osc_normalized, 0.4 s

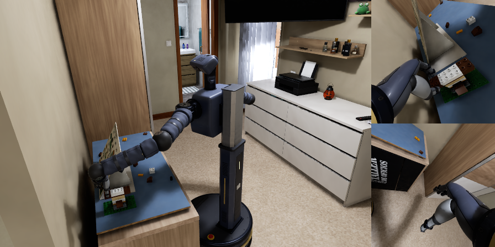R 387 -334 932, 0 0 -100, 86 50 0, 96, tips 15 -12 123, 21 106 124, 4 106 125, -13 107 122, -28 104 102. L 169 734 874, 0 -1 -100, -86 51 0, 25, tips 15 -25 124, 23 -65 125, 7 -65 125, -10 -43 56, -22 -42 51. Base. Camera -814 1254 1681, 60 -70 -40, -77 -63 -5

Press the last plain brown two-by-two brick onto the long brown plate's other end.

[0.000, 0.000, 0.000, 0.000, 0.000, 0.000, -1.00, 0.000, 0.000, 0.000, 0.000, 0.000, 0.000, 0.000, 0.000, 0.000, 0.000, 0.000, 0.000, 0.000, 0.000, 0.000, -0.003, 0.000, 0.026, 0.000, 0.000, 0.000, 0.52, -0.033, 0.255, 0.108, 0.018, -0.128, 0.048, 0.010, -0.123, 0.055, 0.000, 0.000, 0.000, 0.000, 0.000, 0.000, 0.000, 0.000, 0.000]
